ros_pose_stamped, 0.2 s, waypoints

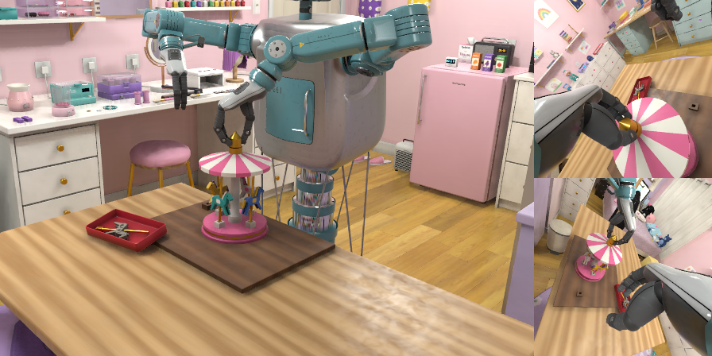R 492 -65 287, 0 0 -100, 54 84 0, 45, tips 15 17 124, 23 77 126, 7 77 125. L 523 193 244, 0 1 -100, -89 45 0, 20, tips 16 -27 124, 24 -61 126, 6 -61 125. Base. Camera 1352 1146 587, -66 -67 -33, -72 70 2
right_pose: {position: {x: 0.4919, y: -0.0648, z: 0.2867}, orientation: {x: -0.283, y: -0.959, z: 0.001, w: 0.000}}
right_gripper: {position: 0.0447}
right_thumb: {thumb_x: 0.0154, thumb_y: 0.0170, thumb_z: 0.1242}
right_index: {index_x: 0.0233, index_y: 0.0768, index_z: 0.1256}
right_middle: {middle_x: 0.0067, middle_y: 0.0765, middle_z: 0.1251}
left_pose: {position: {x: 0.5229, y: 0.1929, z: 0.2440}, orientation: {x: -0.525, y: 0.851, z: 0.003, w: 0.001}}
left_gripper: {position: 0.0196}
left_thumb: {thumb_x: 0.0156, thumb_y: -0.0265, thumb_z: 0.1239}
left_index: {index_x: 0.0241, index_y: -0.0608, index_z: 0.1258}
left_middle: {middle_x: 0.0063, middle_y: -0.0615, middle_z: 0.1252}
base: {forward: 0.0000, left: 0.0000, turn_left: 0.000}

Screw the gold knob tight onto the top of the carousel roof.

right_pose: {position: {x: 0.4921, y: -0.0646, z: 0.2871}, orientation: {x: -0.283, y: -0.959, z: 0.001, w: 0.000}}
right_gripper: {position: 0.0456}
right_thumb: {thumb_x: 0.0155, thumb_y: 0.0163, thumb_z: 0.1240}
right_index: {index_x: 0.0232, index_y: 0.0775, index_z: 0.1249}
right_middle: {middle_x: 0.0067, middle_y: 0.0767, middle_z: 0.1251}
left_pose: {position: {x: 0.5233, y: 0.1954, z: 0.2430}, orientation: {x: -0.372, y: 0.928, z: 0.002, w: -0.001}}
left_gripper: {position: 0.0053}
left_thumb: {thumb_x: 0.0165, thumb_y: -0.0414, thumb_z: 0.1200}
left_index: {index_x: 0.0221, index_y: -0.0499, index_z: 0.1226}
left_middle: {middle_x: 0.0062, middle_y: -0.0550, middle_z: 0.1222}
base: {forward: -0.0007, left: -0.0003, turn_left: 0.000}
